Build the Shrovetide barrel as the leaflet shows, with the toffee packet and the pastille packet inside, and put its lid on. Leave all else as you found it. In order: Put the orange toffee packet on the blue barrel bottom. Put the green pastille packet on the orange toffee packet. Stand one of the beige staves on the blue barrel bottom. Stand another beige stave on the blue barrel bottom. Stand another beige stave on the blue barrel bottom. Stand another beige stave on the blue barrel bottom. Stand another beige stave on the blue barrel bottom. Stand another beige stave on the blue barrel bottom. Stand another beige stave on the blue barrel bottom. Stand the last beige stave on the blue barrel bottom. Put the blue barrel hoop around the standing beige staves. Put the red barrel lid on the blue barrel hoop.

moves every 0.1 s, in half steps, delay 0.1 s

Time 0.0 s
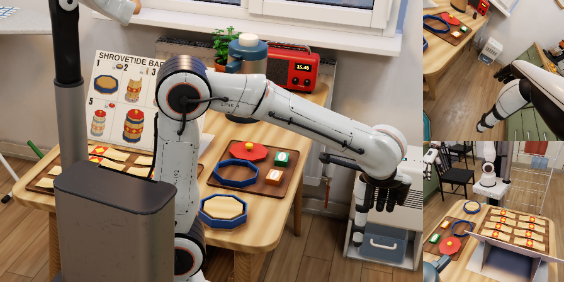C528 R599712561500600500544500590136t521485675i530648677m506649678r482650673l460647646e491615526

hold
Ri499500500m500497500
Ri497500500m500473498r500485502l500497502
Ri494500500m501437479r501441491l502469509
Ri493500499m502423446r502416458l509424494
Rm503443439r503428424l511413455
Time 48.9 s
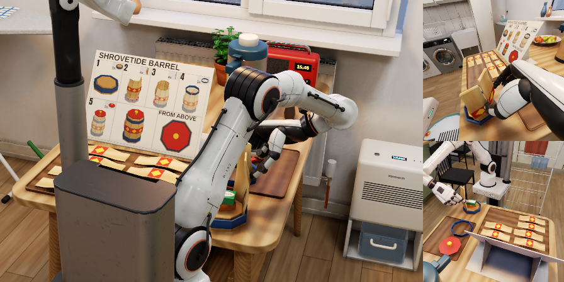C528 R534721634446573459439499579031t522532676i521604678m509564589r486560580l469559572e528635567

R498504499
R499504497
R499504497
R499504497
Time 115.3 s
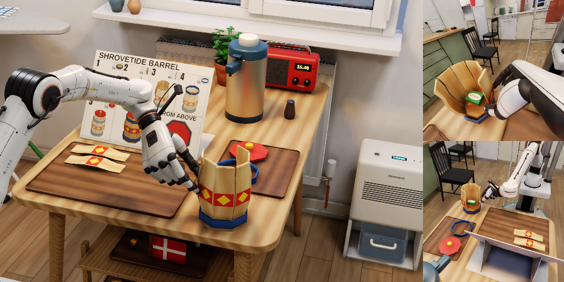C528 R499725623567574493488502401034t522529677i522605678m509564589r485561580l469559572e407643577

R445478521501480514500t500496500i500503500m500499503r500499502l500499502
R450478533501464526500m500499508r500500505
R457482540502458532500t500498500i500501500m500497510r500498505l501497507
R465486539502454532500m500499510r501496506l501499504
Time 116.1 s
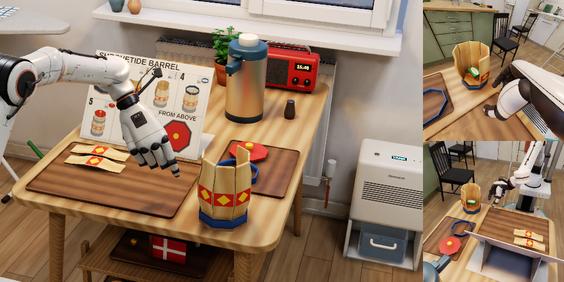C528 R480719640532592523541509409038t521525677i522608678m509562604r486556590l470555581e397629564

R478490536509448524500r500500503l501500502
R478490536507448523500l500501502
R476492537508446521500r500501502
R476494537511446521500l500501501
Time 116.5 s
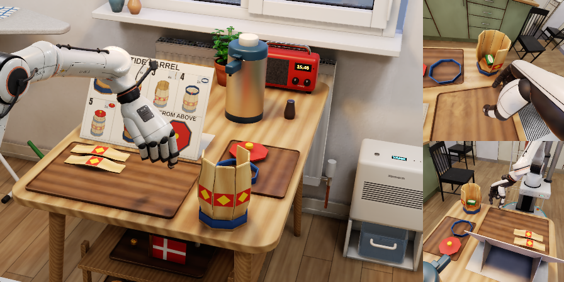C528 R474718649504594534570522432038t521525677i522608678m509562605r486556593l470555584e396626558

R475496534513448517500
R474496536514446515500
R470498534515446514500
R469500533516446512500
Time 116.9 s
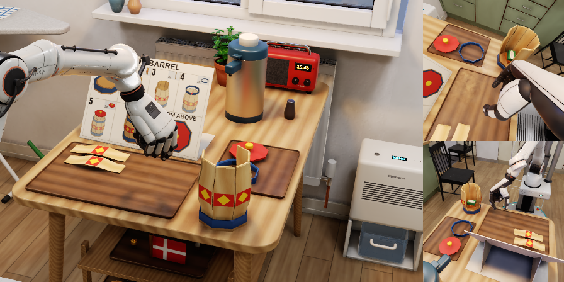C528 R466718658477590537587536467038t521525677i522608678m509562605r486557594l470555584e397625555

R466502533518446509500
R465504535519446507500
R462506533520448505500
R459510534521448503500
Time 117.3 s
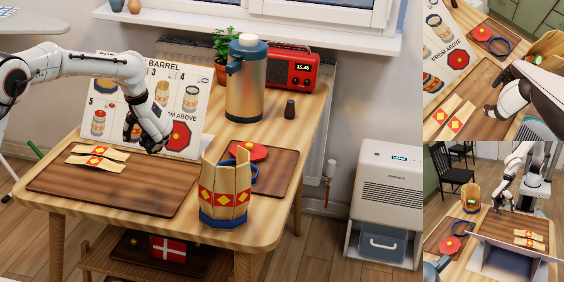C528 R457719666457584532590543509038t521525677i522608678m509562605r486557594l470555584e399625554

R456512534524448503500
R451514536526448499500
R449514535527450498500
R445516532530450497500
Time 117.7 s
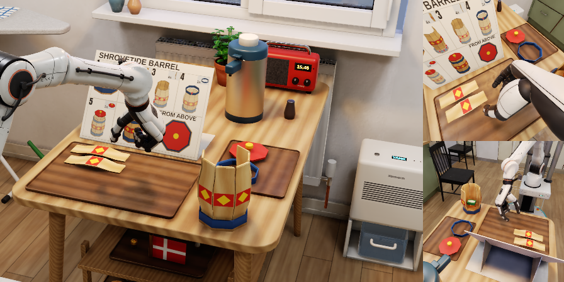C528 R446722673445580525578538550038t521525677i522608678m509562605r486557594l470555584e401627557

R443520533531452495500
R444518531531456495500
R439522531532456494500
R440524529535460493500
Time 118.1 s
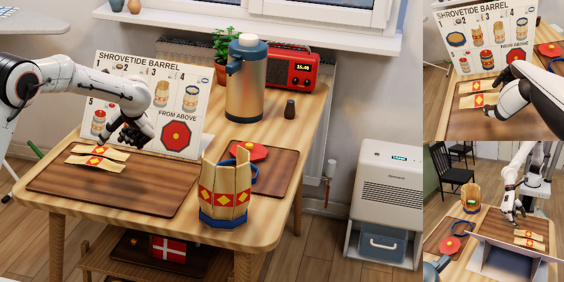C528 R434726680440578520555521581038t521525677i522608678m509562605r486557594l470555584e403629561

R444530527533464492500
R456532523527472493500
R471542513518484497500
R489546503
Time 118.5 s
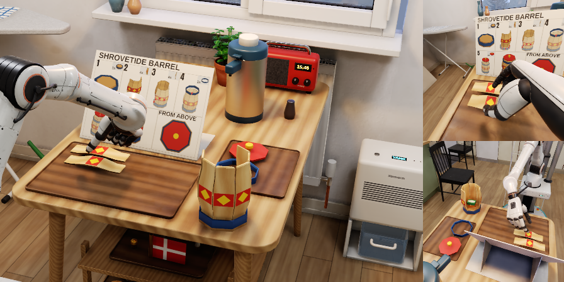C528 R423732686441578521533500595038t521525677i522608678m509562605r486557594l470555585e405633566

R497530498
hold
R501498498502500501500
hold
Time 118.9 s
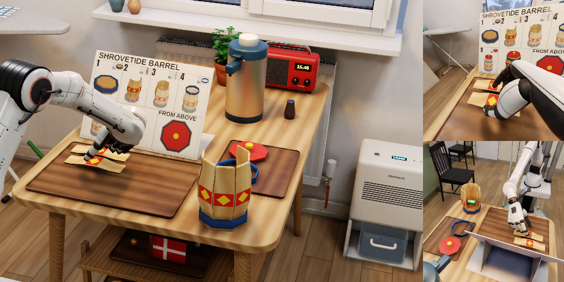C528 R422738686440577522532498595038t521525677i522608678m509562605r486557594l470555585e406635568

hold
R498516492
R498532485503500499500
R498532487
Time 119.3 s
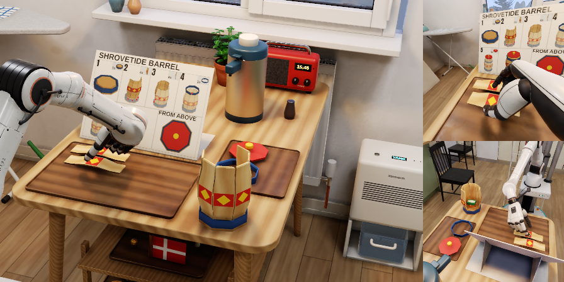C528 R422740685440577522532498595038t521525677i522608678m509562605r486557594l470555585e407636568

R500518496
R501510498
R500506496
R498502492
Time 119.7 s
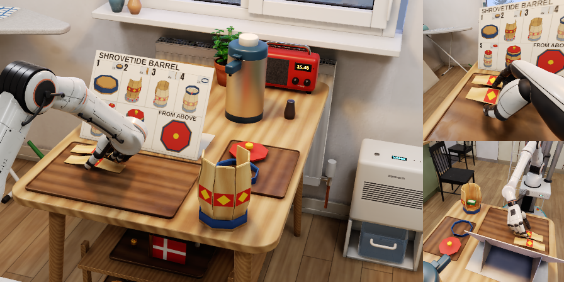C528 R422745685440576523532497595038t521525677i522608678m509562605r486557594l470555585e408637569

R495500485
R494498482
R495498485
R498502496
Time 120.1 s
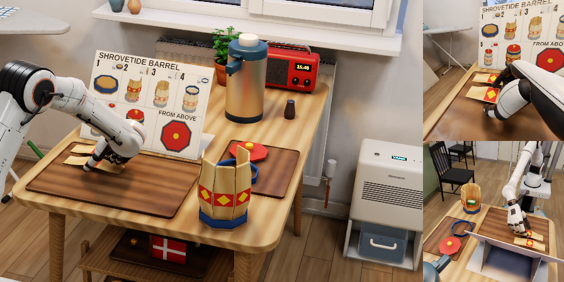C528 R421745682440577523532497595038t521525677i522608678m509562605r486557594l470555584e407635567

R501504505
R501508505
R500510500
R499508497
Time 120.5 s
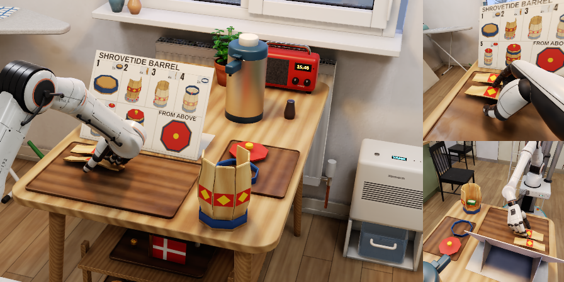C528 R421746683440577523532497595038t521525677i522608678m509562605r486557594l470555584e408636569

Ri499499500
hold
hold
R499506497t500506500
R499508497
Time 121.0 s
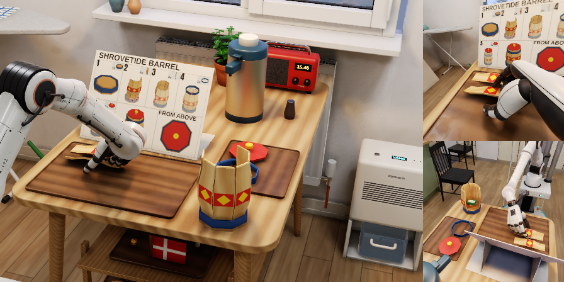C528 R422747683440577523532496595037t521526677i522607678m509562605r486557594l470555584e408637569

hold
Rt500505500
Rt500504500
Rt500504500
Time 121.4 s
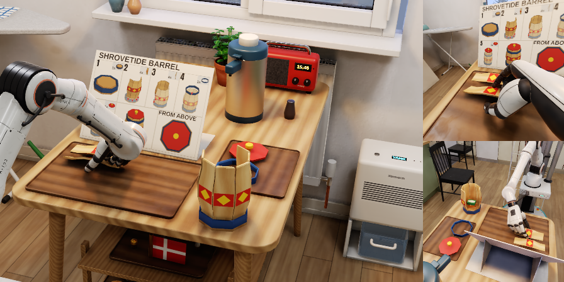C528 R422747683440577524532496595030t521533677i522607678m509562605r486557594l470555584e408637569

Rt500504500
Rt500504500
Rt500504500
Rt500504500
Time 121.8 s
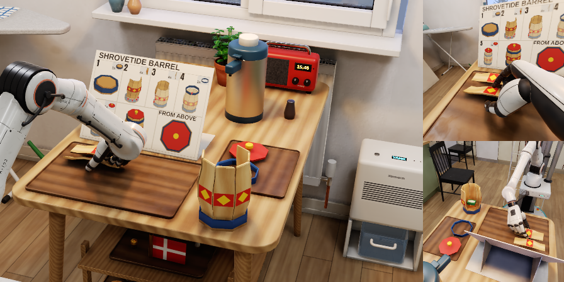C528 R422747683440577524532496595025t522538677i522607678m509562605r486557594l470556584e408637569

Rt500504500
hold
Rt500504500
hold
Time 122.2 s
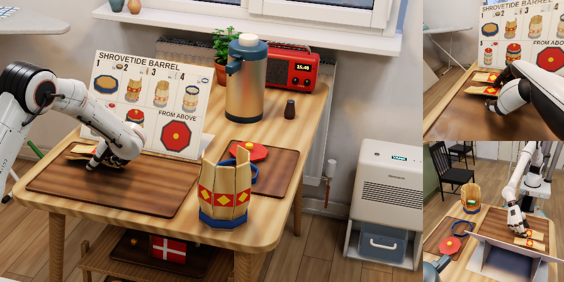C528 R422747683440577524532496595021t522542677i522607678m509562605r486557594l470556584e408637569

Rt500503500
Rt500503500
Rt500503500
Rt500503500
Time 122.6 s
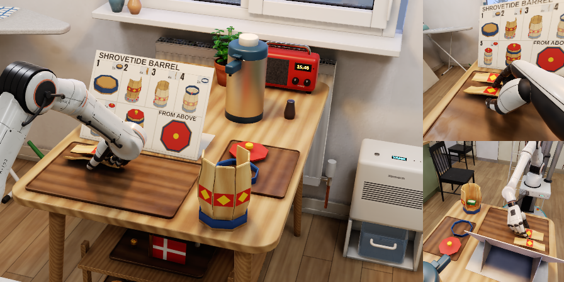C528 R422747683440577524532496595017t522546677i522607678m509562605r486557594l470556584e408637569

Rt499503500
Rt499503500
Rt500503500
Rt500503500
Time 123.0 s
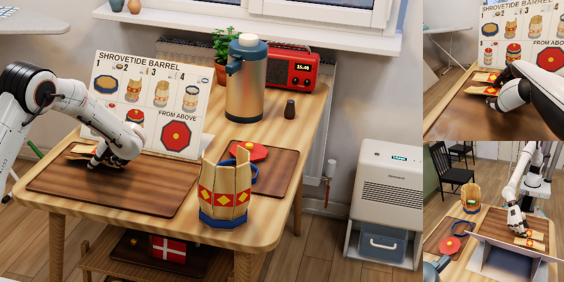C528 R422747683440577524532496595014t521550677i522607678m509562605r486557594l470556584e408637569

Rt500503500
R499498497500500500500t500503500
Rt500503500
Rt500503500
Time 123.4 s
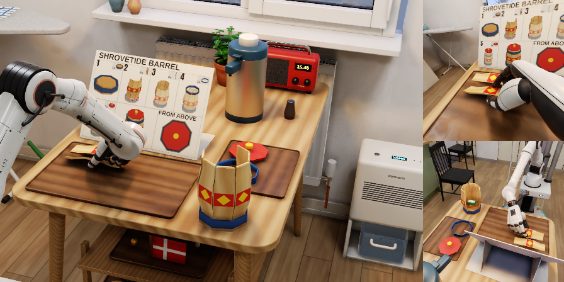C528 R422746683440577524532495595010t522553677i521607678m509562605r486557594l470556584e408636569

Rt500503500
R499498497500500500500t500501499i500496499r500500499
Rt500502498i500495499m500500497r500501496l500500497
Rt500502499i500494500m500500495r500500496l501500496
Rt500503499i500496500r500500496
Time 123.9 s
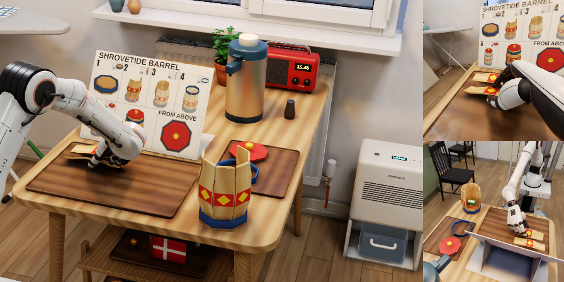C528 R422746683440577524532495595008t522554676i521605678m509562603r486557592l470556583e408636569

Rt500502500i500498500r500500498
Rt500500499i500501500m500500502r500500501l500500501
Rt500499500i500502500m500500503l499500502
Rt500498500i500503500
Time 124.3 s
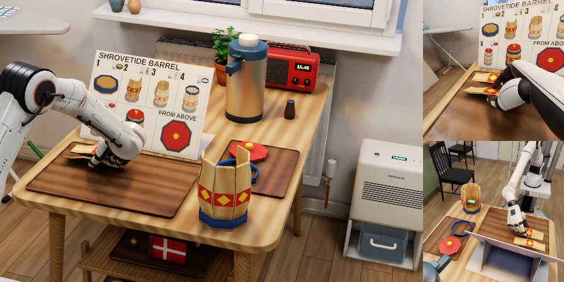C528 R422746683440577524532496595007t522555676i521604678m509562601r486557590l470556581e408636569

Rt500497500i500503499l500500501
Rt500497500i500503500
Rt500492500i500506500r500500501
Rt500480501i500511501m500500501r500500502l500500501
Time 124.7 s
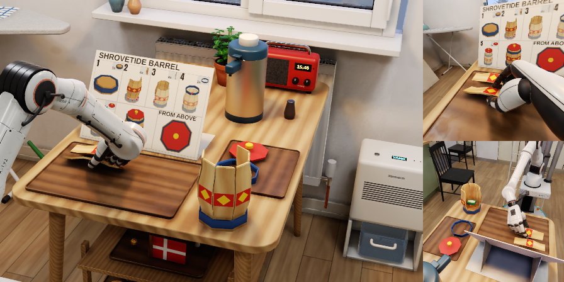C528 R422747683440577524532496595012t521551676i521608678m509562603r486557591l469556582e408636569

Rt500471501i500516500m500500502l501500502
Rt500472500i500515500r500500502
Rt500482500
hold
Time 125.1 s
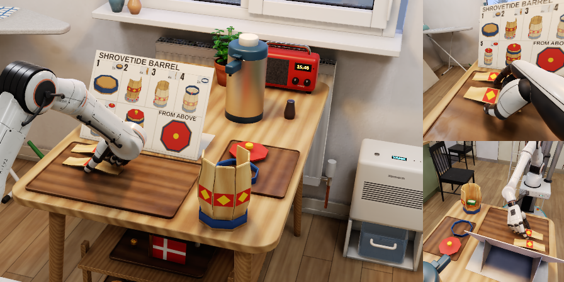C528 R422746683440577524532496595051t521521677i521625678m509562605r486557593l470556584e408636569

hold
hold
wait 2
R499500497499502502500
R499492497
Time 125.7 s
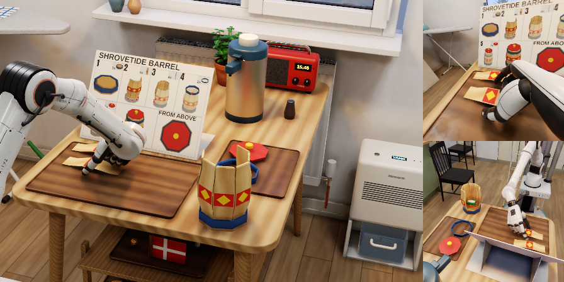C528 R422746683440577524532496595057t521516677i521627678m509562605r486557594l470556584e408636569

R499486497
R498486499i500499500
Ri500498500
Ri500496500
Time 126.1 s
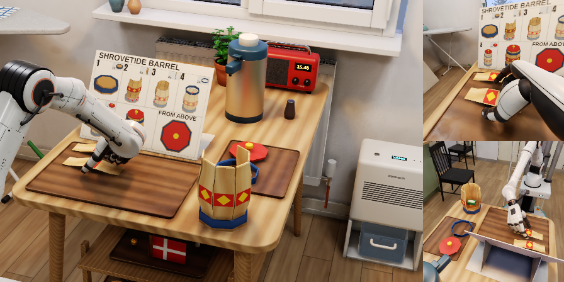C528 R421745683440576524533496594057t521516677i521627678m509562605r486557594l470556584e407635568

Ri500496500
Ri500495500
Ri500496500
Ri500495500
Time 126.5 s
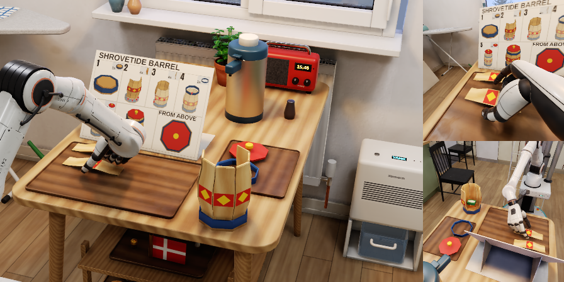C528 R421745683440576524533496594054t521516677i521621678m509562605r486557594l470556584e407635568

R499494497t500502500i500498500
R499474497497498501500t500507500i500493500
R499454497t500509500i500489500
R499462497498500499500t500502500i500496500
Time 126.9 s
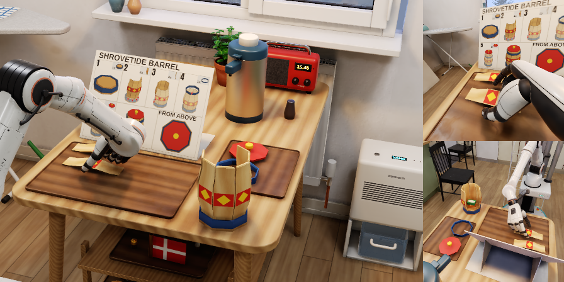C528 R421741682439576522532498595047t521520677i521615678m509562605r486557594l470556584e406634566

Rt500499500i500499500
Rt500502500i500497500
R500498500t500505500i500493500m500500499r500500499l500500499
Rt500502500i500498500m500500501r499500500l500500501
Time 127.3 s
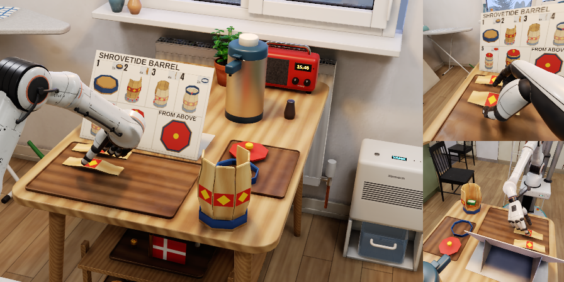C528 R421738682440577522532498595042t521523677i521610678m509562605r486557594l470556584e406633565

R500500500t500503500i500498500l500500501
R502514501t500501500i500501500r500500501l500500501
R504528500502502501500t500501500
R503534499
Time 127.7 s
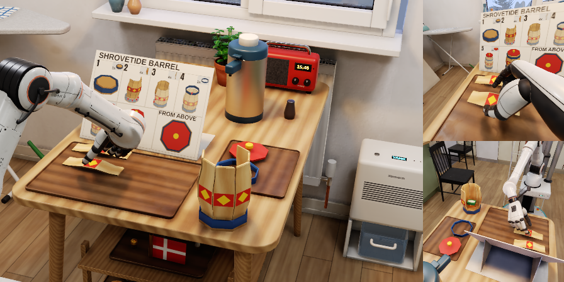C528 R422740683440577522532498595037t521526677i521607678m509562606r486557594l470556585e407634567

R501528498
R498520499
R499514497
R499506497
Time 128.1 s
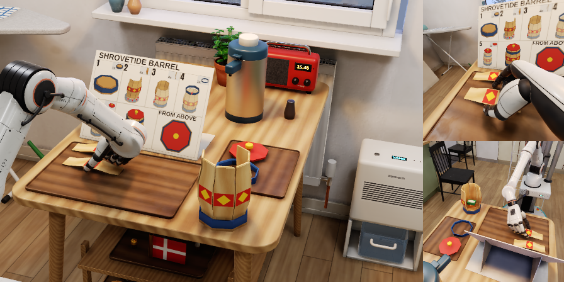C528 R422746683439576523533498594037t521526677i521608678m509562606r486557594l470556585e408637569

hold
R500498500501500498500
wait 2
Rt499504500i500497500
Rt499506500i500495500
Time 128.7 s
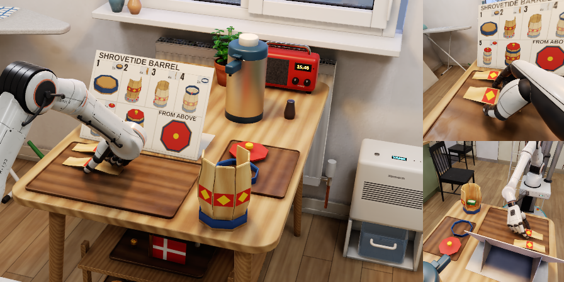C528 R422747683440577523533497594037t522526677i521607678m509562606r486557594l470556585e408637569

Ri500495500
Rt500505500i500495500
R499500497t500504499i500496499m500500499r500500499l500500499
Rt500509498i501492498m500500496r500501496l501500497
Rt500514497i501487497m500499495r500500496l501501496
Ri501487498m500500495r500500496l501501496
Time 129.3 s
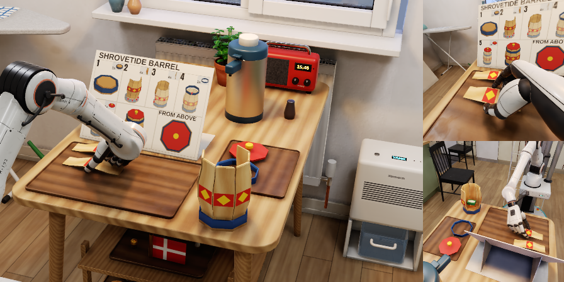C528 R422747683440577523533497594031t522530677i522604678m509562603r486558592l470556583e408636569

Ri501487498m500500495r500500496l501501496
Rm500500495r500500496
Rm500500496r500501496l501501497
Rm500500496r500501496l500501497
